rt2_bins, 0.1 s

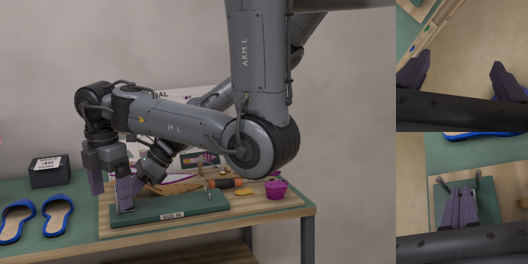R 515 96 70, 46 53 -71, 77 -64 2, 4. L 395 239 151, 4 -6 -100, -99 13 -5, 94. Base. Camera -291 793 504, 60 -76 -25, -79 -61 -7

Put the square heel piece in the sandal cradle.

0 128 128 127 128 128 128 243 128 128 128 128 128 128 0 128 128 128
